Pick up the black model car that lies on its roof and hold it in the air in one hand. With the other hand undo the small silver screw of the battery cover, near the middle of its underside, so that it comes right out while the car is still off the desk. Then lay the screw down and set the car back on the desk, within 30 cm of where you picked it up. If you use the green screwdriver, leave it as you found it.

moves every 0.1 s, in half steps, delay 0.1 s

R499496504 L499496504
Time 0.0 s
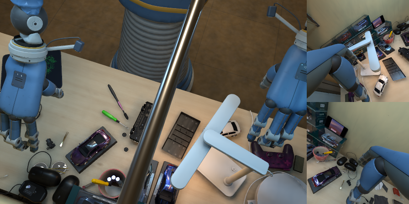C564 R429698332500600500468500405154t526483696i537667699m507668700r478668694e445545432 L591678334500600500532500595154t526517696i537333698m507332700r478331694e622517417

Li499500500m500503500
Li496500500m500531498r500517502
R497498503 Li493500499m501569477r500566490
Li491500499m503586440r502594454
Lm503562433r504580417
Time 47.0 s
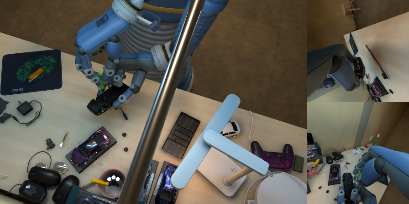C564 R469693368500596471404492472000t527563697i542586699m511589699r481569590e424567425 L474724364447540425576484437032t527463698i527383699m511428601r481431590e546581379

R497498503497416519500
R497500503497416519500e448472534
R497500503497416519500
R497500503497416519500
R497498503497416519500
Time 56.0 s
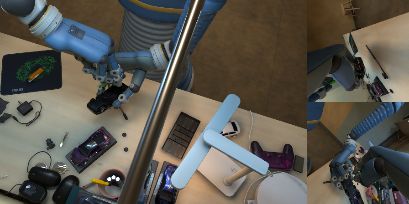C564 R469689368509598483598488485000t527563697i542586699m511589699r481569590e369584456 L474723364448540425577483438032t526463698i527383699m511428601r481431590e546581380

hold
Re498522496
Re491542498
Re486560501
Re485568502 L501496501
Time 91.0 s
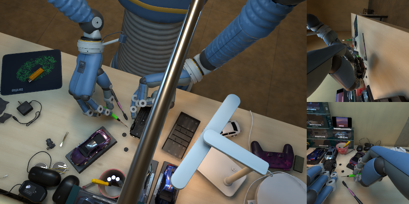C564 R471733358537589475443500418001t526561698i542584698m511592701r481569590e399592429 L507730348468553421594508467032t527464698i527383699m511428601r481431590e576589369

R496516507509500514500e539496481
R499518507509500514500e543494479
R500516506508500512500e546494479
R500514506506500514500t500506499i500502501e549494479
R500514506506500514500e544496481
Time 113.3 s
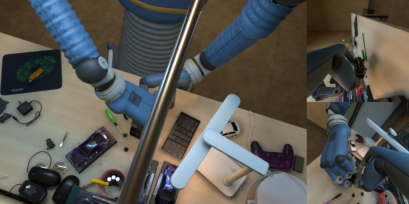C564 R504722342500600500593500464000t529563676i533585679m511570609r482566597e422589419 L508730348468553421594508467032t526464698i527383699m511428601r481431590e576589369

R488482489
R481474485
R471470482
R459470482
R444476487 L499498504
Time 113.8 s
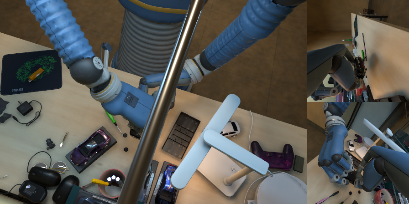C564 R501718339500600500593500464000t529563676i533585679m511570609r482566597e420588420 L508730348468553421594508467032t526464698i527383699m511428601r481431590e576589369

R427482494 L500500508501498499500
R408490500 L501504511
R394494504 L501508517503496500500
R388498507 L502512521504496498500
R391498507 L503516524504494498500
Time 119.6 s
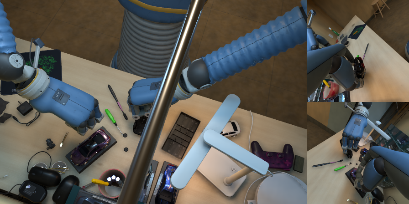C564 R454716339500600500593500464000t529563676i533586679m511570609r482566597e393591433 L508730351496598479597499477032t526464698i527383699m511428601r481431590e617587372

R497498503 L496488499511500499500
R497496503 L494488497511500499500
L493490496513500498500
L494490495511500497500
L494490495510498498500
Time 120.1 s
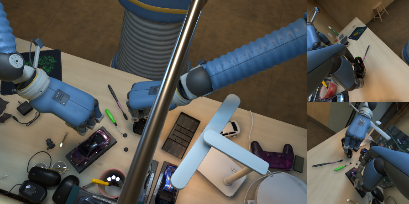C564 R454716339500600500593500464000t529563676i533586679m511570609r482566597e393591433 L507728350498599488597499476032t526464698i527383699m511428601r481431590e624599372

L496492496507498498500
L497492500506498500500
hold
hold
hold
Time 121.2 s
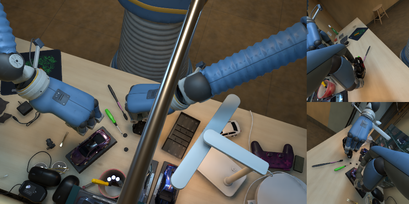C564 R454716339500600500594500465000t529563676i533586679m511570609r482566597e392592433 L507728349499600492597499477032t526464698i527383699m511428601r481431590e624601372

Re479564508
Re481566509
Re481570509
R500496503
Re490574508
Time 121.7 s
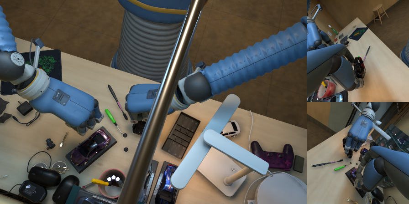C564 R454716339500600500594500465000t529563676i533586679m511570609r482566597e386601436 L507728349499600492597499477032t526464698i527383699m511428601r481431590e624602372

Rt500502500e490580508
Re491588510 L500496503
Re495580512
Re500568508
hold
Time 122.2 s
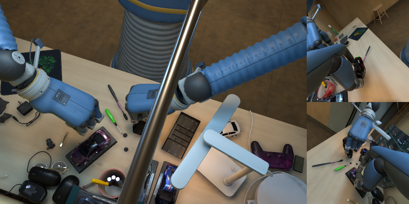C564 R454716339500600500593500465000t529564676i533586679m511570609r482566597e382614440 L507728349499600492597499477032t526464698i527383699m511428601r481431590e624601372

hold
hold
L500496503
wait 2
L500494503503500500500
L500494503504500498500
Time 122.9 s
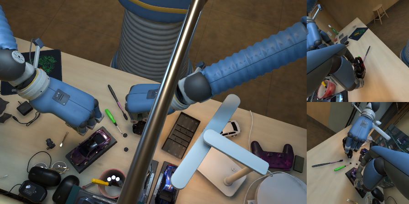C564 R454716339500600500593500464000t529564676i533586679m511570609r482566597e381619441 L507728349499600492597499477032t526464698i527383699m511428601r481431590e624601372

L499492501507500498500
L497492503508500497500
L496492502513500495500
L496490502513500495500
L496490502513500495500
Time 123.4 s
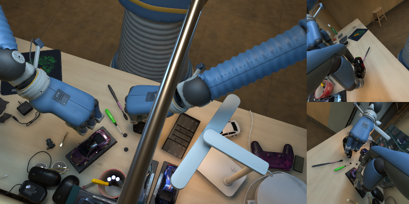C564 R454716339500600500593500464000t529564676i533586679m511570609r482566597e381619441 L507727350501600499597498476032t526464698i527383699m511428601r481431590e623603372

Rt501501499 L497492503513500495500
L497492503513500495500t503472493i503527494
L496490502513500495500
L497492500513500495500
L497492500513500495500
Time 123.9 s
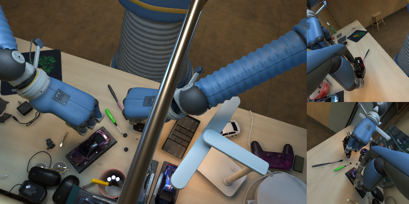C564 R454716339500600500593500464000t530563676i533586679m511570609r482566597e381618441 L506726350505600509597497476032t527463698i527383699m511428601r481431590e620606371

L497494500513498495500
L496492502513498495500
L496492502513500495500
L496492502510500495500
L497494503508500497500
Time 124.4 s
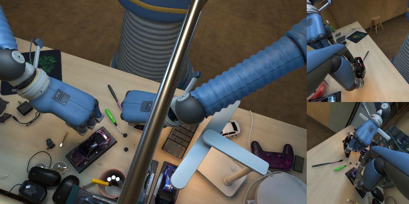C564 R454716339500600500593500464000t530563676i533586679m511570609r482566597e381618441 L506725350508598518597497476032t527463698i527383699m511428601r481431590e615608370

L499496501506500497500
hold
hold
L500496503
hold
hold
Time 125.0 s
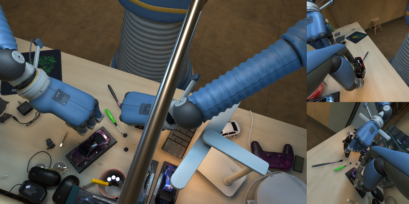C564 R454716339500600500593500464000t530563676i533586679m511570609r482566597e381618441 L506725350510597522597496475032t527463698i527383699m511428601r481431590e613609369

hold
hold
L501494501
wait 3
L500496503497500500500
L502494504493500502500
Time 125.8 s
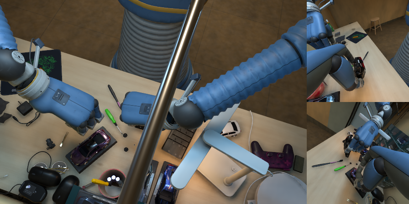C564 R454716339500600500593500464000t530563676i533586679m511570609r482566597e381618441 L506725350510597522597496476032t527463698i527383699m511428601r481431590e613609369

L505494507486500504500e516500503
L508492510479500508500
L509494514472502510500
L511496515467502513500
L511502518464502513500
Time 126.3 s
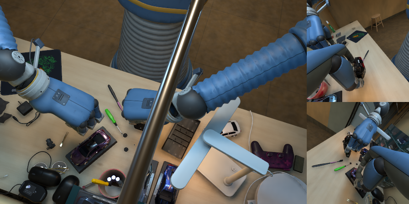C564 R454716339500600500593500464000t530563676i533586679m511570609r482566597e381619441 L507725350506599511597496476032t527463698i527383699m511428601r481431590e619606370

L509506519462502515500
L509510519462502515500
Ri501499499 L507510519465504512500
L504510517472502510500t501473494e473454497
L498506514482502505500
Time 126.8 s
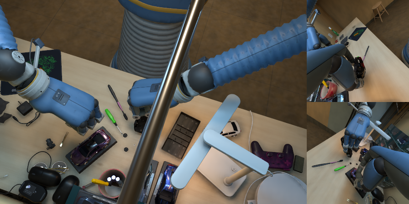C564 R454716339500600500593500464000t530563676i533586679m511570609r482566597e381619441 L508727352496598483597500476032t527463698i527383699m511428601r481431590e625594373

R497498503 L498504514489502503500
L490506532494506503500e434464492
L485510543496506504500e395444491
L492510533492504503500e354424497
L506502503485500502500e333414508
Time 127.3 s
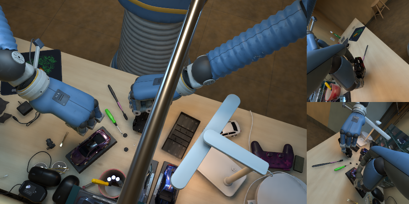C564 R454716339500600500593500464000t530564675i534586678m511570609r482566597e381619441 L508729355490596474596503474032t527463698i527383699m511428601r481431590e611580372

L513502495477498501500
L515508498471498506500
R505498507500502500500 L513516504465500509500
R506500511500504500500 L512524508461500510500
R508502521499510501500 L510524509461502510500
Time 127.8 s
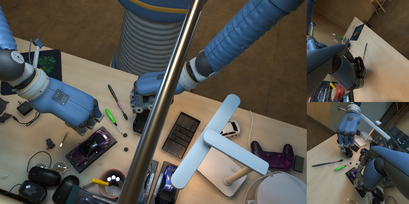C564 R454716340500600500593500464000t530564675i534586678m511570609r482566597e381619441 L509731354484590459596505474032t527463698i527383699m511428601r481431590e584567374

R510506528499514501500 L508524510462502509500
R516508536499520501500 L506522508464502510500
R518512540500522500500 L505520507467502510500
R519512544500524500500 L504518504467502510500
R522514547500524497500 L506516503467502510500
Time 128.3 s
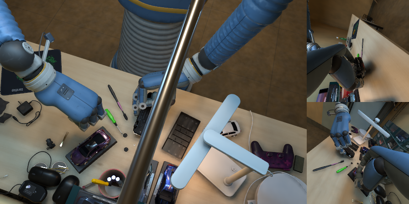C564 R456718345499600500589501454000t530564675i534586678m511570609r482566597e377615444 L510735353476574437596507472032t527463698i527383699m511428601r481431590e575579371

R522514550500526497500e485476513 L504514501469500510500
R522514550500526497500e492472506 L504512501472500510500
R521514549500524500500e499464504 L501510501478500510500
R521514546500524500500e504464496 L503512503483502506500
R519512542501522501500e512464489 L501510501
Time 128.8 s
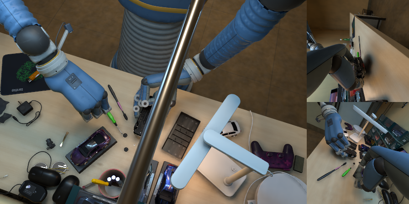C564 R461722354500600499578500438000t530564675i534586678m511570609r482566597e373606448 L510738352471557423595508470032t527463698i527383699m511428601r481431590e574595369

R517508537501518499500e512468489 L501510501
R514508532503514500500 L500508503
R511504524501510499500 L500504503
R509500514
L500500503
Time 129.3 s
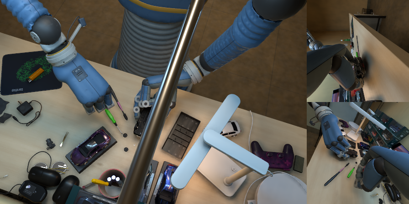C564 R464724360500600499569499428000t530564675i534586678m511570609r482566597e374598447 L510740352469553421595508468032t527463698i527383699m511428601r481431590e574600368

hold
R503496506
hold
hold
R502498504
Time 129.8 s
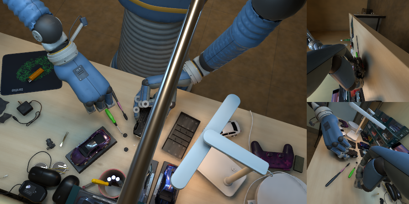C564 R464725361501600500569499427000t530564675i534586678m511570609r482566597e374598447 L510740352469553421595508469032t526463698i527383699m511428601r481431590e574600368

hold
R502500504
hold
Ri500498500
hold
Ri500498499
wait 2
R502498504 Lt501486498i502514498
Lt501500500i500501500
Lt500501500i500499500
L501500501t500502500i500497500
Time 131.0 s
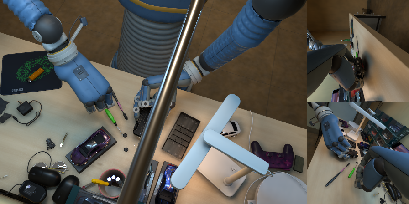C564 R464725362501600500569499427000t530563675i534586678m511570609r482566597e374599447 L510740352469553421595508469034t526465698i526382700m511428601r481431590e574600368

Lt500503500i500497500
Lt500511500i500493500m500501504r500502504
Lt501514500i500488500m500501509r500503509
Lt501511500i500492500m500500509r500504510
Lt501505500i500498500m500500510r500501509
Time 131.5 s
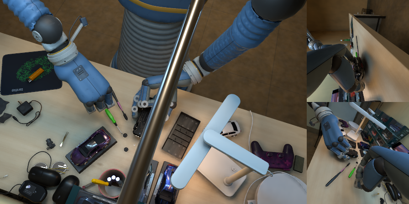C564 R464725361501600500569499427000t530563675i534586678m511570609r482566597e374599447 L510741352469553421595508469051t526477698i526371700m511429608r482434596e574600368

Lm500501508r500501507
Ri500499499 Lm500501507r500500505
Lm500501505r500500503
Lr500500502
hold
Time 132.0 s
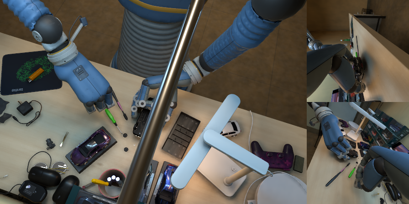C564 R464725361501600500569499427000t530564675i534586678m511570609r482566597e374599447 L510741352469553421595508469053t526480698i526371700m511430619r482435606e574600368

hold
L502492504
L502486504
L503476508
L505468513
R507502504 L507452519
R513508504 L510438525
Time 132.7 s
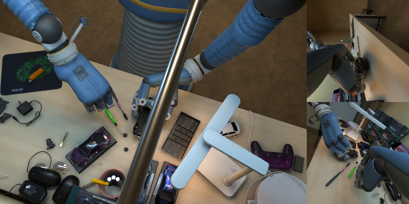C564 R464725361501600500569500427000t530564675i534586678m511570609r482566597e374599447 L511738353469553421595508468053t526480698i526371700m511430620r482436606e574598368

R523520502 L513426533
R531530501 L515418540
R538536500499500501500 L518410549
R542540498 L518408552
R542540498 L518414549e518434516
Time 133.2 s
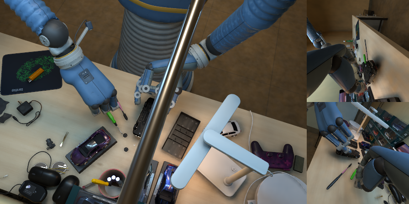C564 R469730361500600501569500427000t530564675i534586678m511570609r482566597e377602444 L514723360469554421595508469053t526480698i526371700m511430620r482436607e576584370

R540542498 L515428540e516446515
R533540500 L510448531e515462511
R523538499 L507462522
R513532501
R507530504
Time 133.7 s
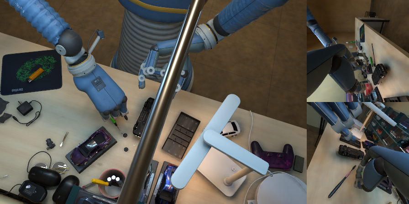C564 R476739360500600501569501427000t530564675i534586678m511570609r482566597e382611439 L517709368469554421595508469053t526480698i526371700m511430620r482436607e579572373

R501528501
R500528503 L500496503
R500524503
R499520504
hold
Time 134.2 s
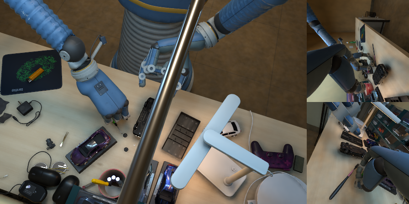C564 R477746360500600500569500427000t530564675i534586678m511570609r482566597e384617439 L517708369469553421595508469053t526480698i526371700m511430620r482436607e580571373

R499506504t500501500
R500500503
hold
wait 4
R502496504
hold
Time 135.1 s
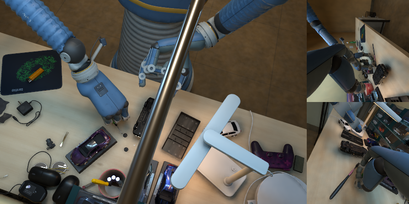C564 R477747360500600500569500427000t530563676i534586678m511570609r482566597e384618439 L517708369469553421595508469053t526480698i526371700m511430620r482436606e580571373

hold
R499498504500496500500
R494498503500492500500
R494498503500488500500
R493496499500484500500e537448468
R493496499500482500500e533464473
R491496495501482501500
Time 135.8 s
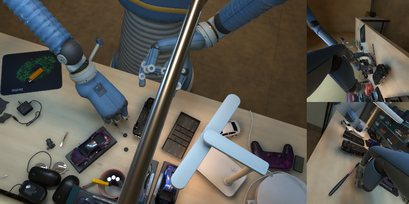C564 R476747360501600500573499432000t530563676i534586678m511570609r482566597e386613437 L517708369469553421595508469053t526480698i526371700m511430620r482436607e580571373

R493496496501480501500
R494496497500478503500
R493496499500476500500
R493496499499476499500
R493498502499480499500
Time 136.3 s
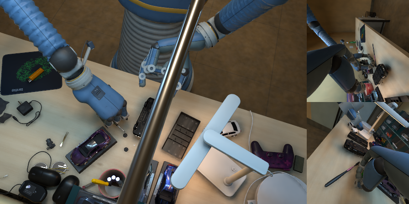C564 R474747358499600500583501444000t530563676i534586678m511570609r482566597e386616437 L517708369469553421595508469053t526480698i526371700m511430620r482436607e580571373

R496498502499488499500
hold
hold
R500496503500500500500
hold
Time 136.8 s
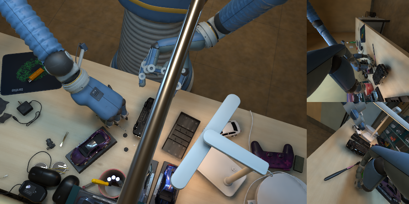C564 R473747358500600500588500452000t530563676i534586678m511570609r482566597e384623440 L517708369469553421595508469053t526480698i526371700m511430620r482436607e580571373

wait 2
R500494503
R502488504
R502478504
R502468504i500499500m500500501r500500501
R497454503t499495502i498507503m500500503r500500503
R492444503t497481508i496521508r500499506
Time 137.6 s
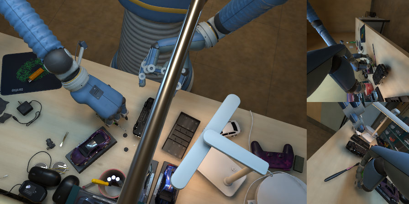C564 R473744358500600500588500452000t530563676i534586679m511570610r482566598e383621440 L517708369469553421595508469053t526480698i526371700m511430620r482436607e580571373

R480434504t497472511i495530509m500502506r500499508e479478514
R468430503t498475508i496525507m500502505e473480521
R453426498501502499500t500485503m500500504e467482527
R443426491501506499500m500498504e467480530
R434428483503508500500t500498500e472484525
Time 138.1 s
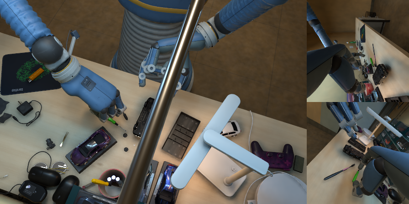C564 R467731358500600499587499451036t527533686i528618689m511571617r482565606e378613444 L517708369469553421595508468053t526480698i526371700m511430620r482436607e580571373

R431432478503510500500i500499500e473484527
R426436471501512501500t501500500e478484521
R425438473501514501500e478482521
R431442472501514501500t501499501e482486516
R439450477501512501500
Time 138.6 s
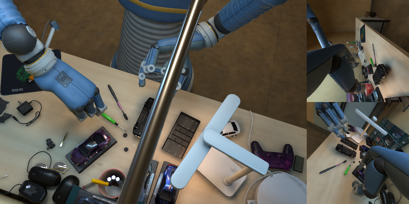C564 R453717353500600499583499444035t528533687i528618689m511570619r482565606e371607450 L517708369469553421595508468053t526480698i526371700m511430620r482436607e580571373

R457460482
R470474489
R484486494500502500500
hold
hold
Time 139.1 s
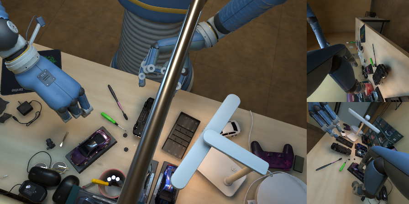C564 R444711350501600500581499441036t528532687i528618689m511570619r482565606e368604454 L517708369469553421595508469053t526480698i526371700m511430620r482436607e580571373

hold
hold
hold
hold
R501496501
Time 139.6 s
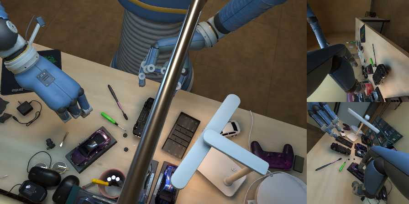C564 R444711349501600500580499441036t528532687i528618689m511570619r482565606e368604454 L517708369469553421595508469053t526480698i526371700m511430620r482436607e580571373

hold
hold
